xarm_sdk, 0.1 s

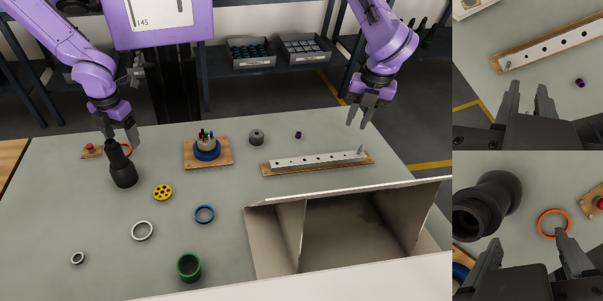R 456 -165 91, 0 0 -100, -58 -82 0, 74. L 592 447 135, -1 -1 -100, -62 -79 1, 24. Base. Camera 1044 -5 601, -67 15 -72, 23 97 -2
right.set_servo_cartesian([455.7, -164.8, 91.4, -179.9, 0.0, -35.2])
right.set_gripper_position(669)
left.set_servo_cartesian([592.4, 447.5, 135.1, 179.6, 0.1, -38.2])
left.set_gripper_position(217)
base.move(0.0, 0.0, 0.0)

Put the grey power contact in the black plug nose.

right.set_servo_cartesian([456.0, -165.1, 91.1, -179.9, 0.0, -35.2])
left.set_servo_cartesian([604.3, 482.8, 100.5, 180.0, 0.1, -35.5])
base.move(0.1, 0.0, 0.0)
